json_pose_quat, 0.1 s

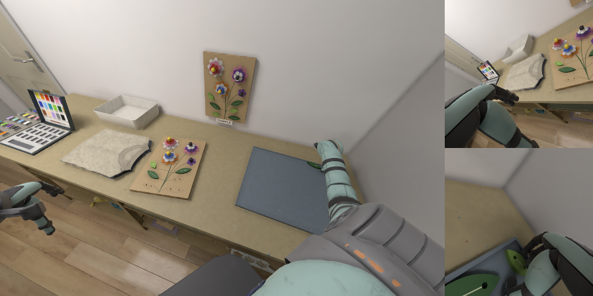R 220 -766 6, 0 0 -100, -56 -83 0, 22, tips 13 16 91, 14 63 92, 6 36 62. L 419 205 253, 0 0 -100, -100 0 0, 81, tips 13 10 103, 18 -89 104, 3 -90 105. Base. Head -30 40. Camera 113 -43 607, 60 -38 -70, -50 -87 5
{"right": {"position": [0.220, -0.766, 0.006], "rotation": [0.000, 0.956, -0.293, -0.001], "gripper": 0.022, "thumb": [0.013, 0.016, 0.091], "index": [0.014, 0.063, 0.092], "middle": [0.006, 0.036, 0.062]}, "left": {"position": [0.419, 0.205, 0.253], "rotation": [0.001, 0.707, -0.707, -0.001], "gripper": 0.081, "thumb": [0.013, 0.010, 0.103], "index": [0.018, -0.089, 0.104], "middle": [0.003, -0.090, 0.105]}, "base": [0.000, 0.000, 0.000], "head": [-0.522, 0.699]}

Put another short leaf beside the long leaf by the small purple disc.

{"right": {"position": [0.220, -0.766, 0.005], "rotation": [0.000, 0.955, -0.298, -0.002], "gripper": 0.020, "thumb": [0.014, 0.017, 0.091], "index": [0.014, 0.062, 0.092], "middle": [0.006, 0.037, 0.061]}}
